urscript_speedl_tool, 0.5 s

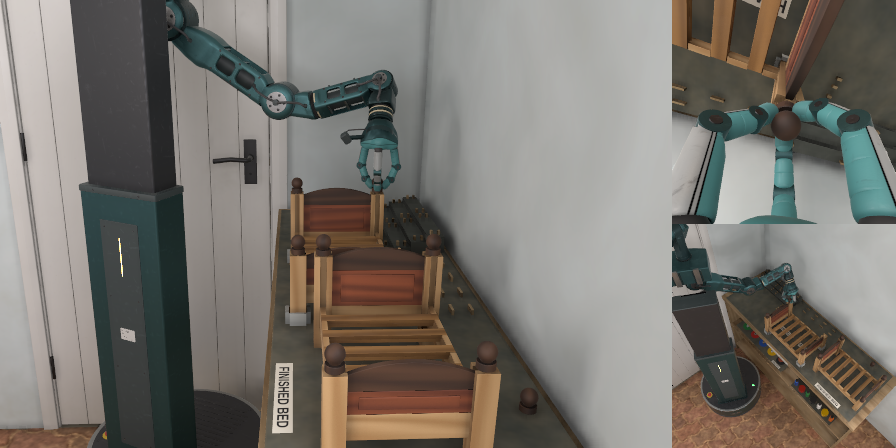R 111 366 1500, 0 100 -1, 11 1 99, 17, tips 0 -15 151, 16 9 151, -14 8 151. Base. Camera 580, 1 30 95, 100 -2 0

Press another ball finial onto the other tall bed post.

speedl(in_tool([0.001, 0.001, 0.029, 0.00, 0.00, 0.00]), a=5)
rq_move(252)
set_thumb([0.000, 0.000, 0.000])
set_index([0.002, 0.000, 0.001])
set_middle([0.000, 0.000, 0.000])
set_base([0.000, 0.000, 0.000])
